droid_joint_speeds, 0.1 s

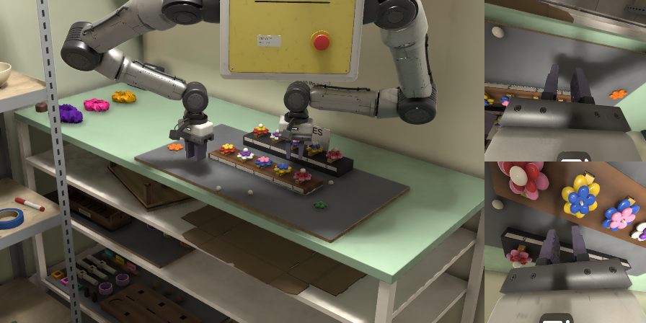R joints 31 26 -80 112 34 -91 88, 295 -51 79, 0 0 -100, 14 99 0, 23. L joints 50 54 -106 123 39 -66 43, 274 236 78, 0 0 -100, 65 76 0, 23. Torso joints 510. Base. Camera -1465 89 836, 91 1 -41, 1 -100 1

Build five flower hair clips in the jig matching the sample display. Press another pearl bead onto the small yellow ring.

[-0.25, 0.57, 0.00, 0.41, -0.15, 0.17, 0.03, 0.75, -0.39, -0.29, -0.06, 0.26, -0.51, -0.39, 0.54, 0.75, 0.000, 0.000, 0.000, 0.00]
